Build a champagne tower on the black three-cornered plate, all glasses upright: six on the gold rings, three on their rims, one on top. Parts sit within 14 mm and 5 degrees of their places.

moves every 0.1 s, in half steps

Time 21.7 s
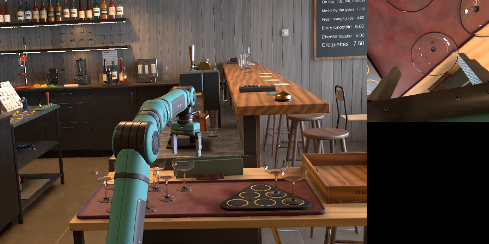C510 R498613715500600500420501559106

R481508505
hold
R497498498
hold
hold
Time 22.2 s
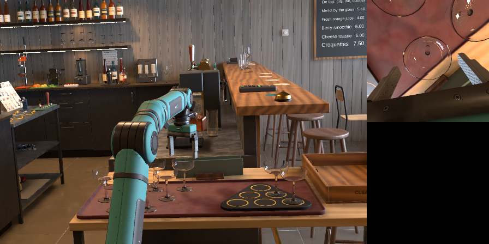C510 R495614716500600500419500559106

R498514496
R498532496
R498542496
R498538496
R498522496
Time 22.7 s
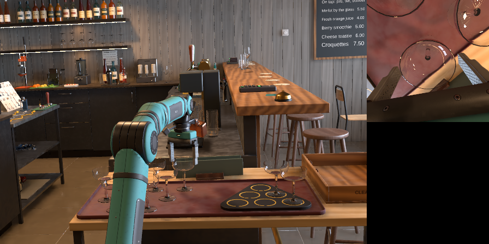C510 R495621716500600500419500559106

hold
hold
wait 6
R497496498500502500481
hold
hold
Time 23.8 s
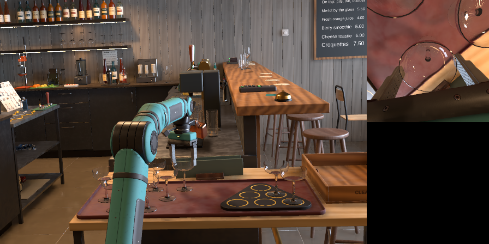C510 R495622716500600500420500560091

hold
R501488496
R505474494500500500495
R520456477
R543444457500502500500
R568442431500508500500
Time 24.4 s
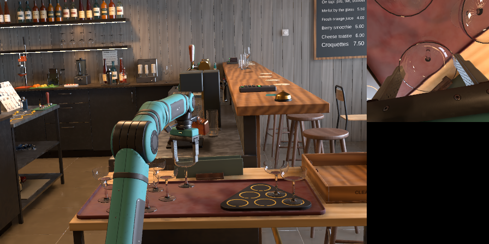C510 R499616713500600500420500560091

R592448409500514500500
R606462397501518498500
R613474392501520498500
R614486391501520498500
R616492392498520499500
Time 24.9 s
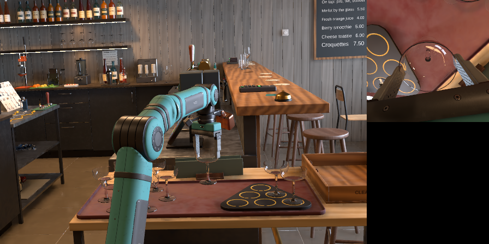C510 R521609692500600501428499570091

R616496392498518499500
R616500392498518499500
R617504393498520499500
R620508396498520499500
R616514408498518499500
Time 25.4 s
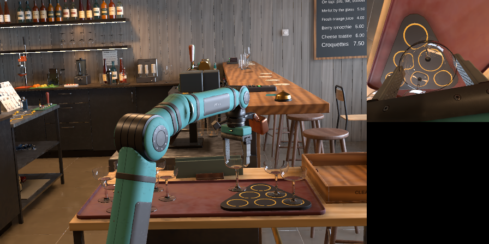C510 R547610669499600500440500580091

R607518423501514498500
R588520444
R567520465500504497500
R542516482498502499500
hold
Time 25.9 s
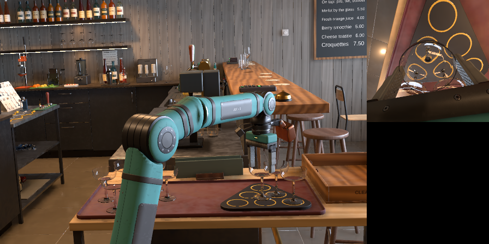C510 R565615657500600500445500584091

hold
R500496497
hold
hold
R502506501
R503516502
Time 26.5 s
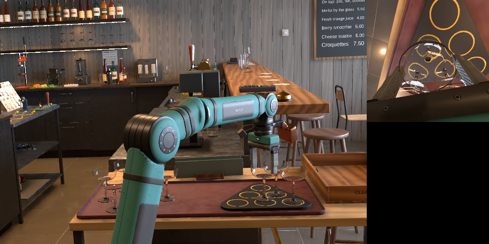C510 R566616657500600500445500584091

R503520502
R503514500
R500504497
hold
hold
hold
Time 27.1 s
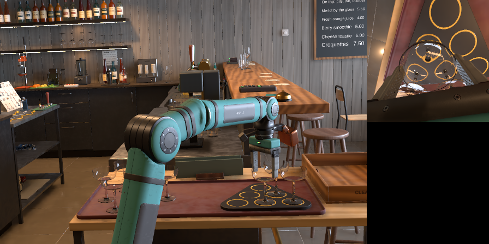C510 R567619658500600500445500584091

R498498499500500500515
hold
hold
hold
R497486498
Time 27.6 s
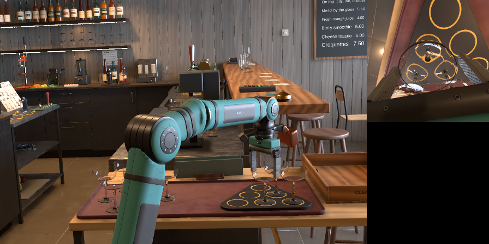C510 R567619658500600500445500584106

R497468498
R490456500
R479452504
R452456514500502500500
R419458524500506500500
